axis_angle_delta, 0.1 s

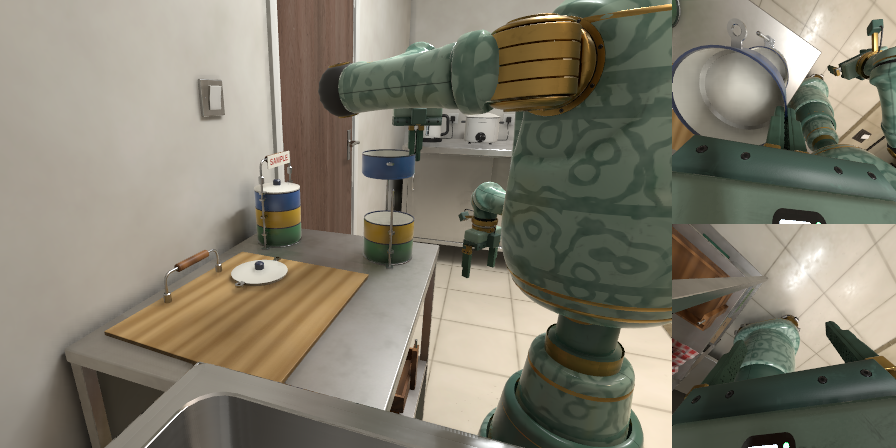R 362 -196 772, 0 0 -100, 0 -100 0, 110. L 428 30 1107, -1 0 -100, -63 -77 1, 3. Base. Camera -239 749 1251, 77 -56 -31, -59 -81 0

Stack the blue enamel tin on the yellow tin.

right position: 0.0 0.0 0.0
left position: 0.1 -1.0 -0.4; rotation: -0.74 -0.61 -0.27 0.5; gripper: 0.0
base: 0.0 0.0 0.0
